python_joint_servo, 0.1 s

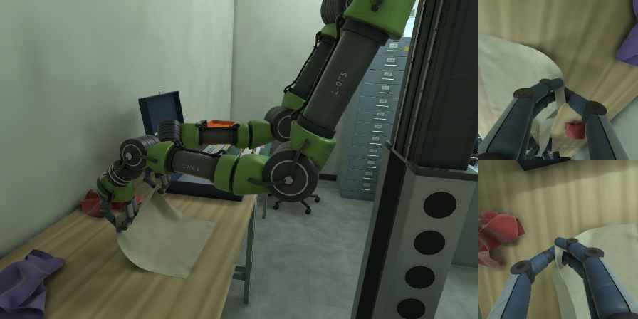R joints -22 20 70 -36 -59 -150, 629 -102 933, 3 -31 -95, -100 6 -6, 0, tips 0 -2 145, 12 3 147, -12 4 147. L joints -7 12 83 -5 -51 -159, 626 137 934, 8 -16 -98, 99 15 6, 0, tips 0 4 145, 12 -1 146, -12 -4 146. Torso joints 777. Base. Camera 209 767 1356, 16 -94 -31, -98 -18 5
right.servo_j([-0.390, 0.349, 1.226, -0.636, -1.035, -2.619])
right.gripper.move(0.000)
right.move_thumb(0.000, -0.002, 0.145)
right.move_index(0.012, 0.003, 0.147)
right.move_middle(-0.012, 0.004, 0.147)
left.servo_j([-0.129, 0.210, 1.444, -0.082, -0.885, -2.777])
left.gripper.move(0.000)
left.move_thumb(0.000, 0.004, 0.145)
left.move_index(0.012, -0.001, 0.146)
left.move_middle(-0.012, -0.004, 0.146)
torso.move(0.777)
base.move(0.000, 0.000, 0.000)

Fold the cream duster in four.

right.servo_j([-0.373, 0.422, 1.092, -0.652, -0.972, -2.590])
right.move_thumb(0.000, 0.026, 0.125)
right.move_index(0.012, -0.021, 0.132)
right.move_middle(-0.012, -0.021, 0.132)
left.servo_j([-0.121, 0.280, 1.327, -0.078, -0.837, -2.782])
left.move_thumb(0.000, -0.026, 0.125)
left.move_index(0.012, 0.021, 0.133)
left.move_middle(-0.012, 0.019, 0.132)
